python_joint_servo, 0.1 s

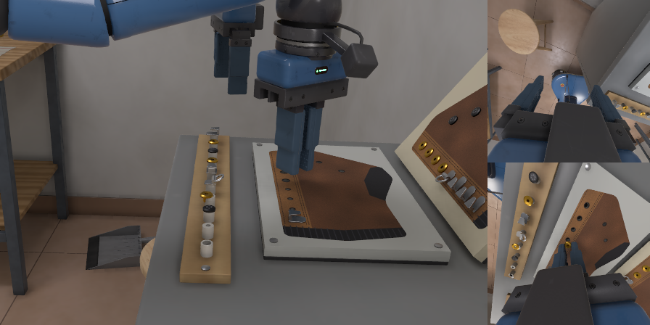R joints -7 22 82 0 -103 -108, 561 -155 31, 0 0 -100, 91 42 0, 12. L joints -9 21 86 0 -107 9, 553 144 49, 0 0 -100, 0 -100 0, 94. Torso joints 842. Base. Camera 350 -703 266, 25 89 -38, 97 -24 5
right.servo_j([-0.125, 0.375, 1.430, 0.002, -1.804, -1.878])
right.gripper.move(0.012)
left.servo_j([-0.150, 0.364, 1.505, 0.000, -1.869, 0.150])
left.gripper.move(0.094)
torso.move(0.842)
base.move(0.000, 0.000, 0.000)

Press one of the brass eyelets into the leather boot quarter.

right.servo_j([-0.126, 0.371, 1.409, 0.002, -1.778, -1.877])
right.gripper.move(0.000)
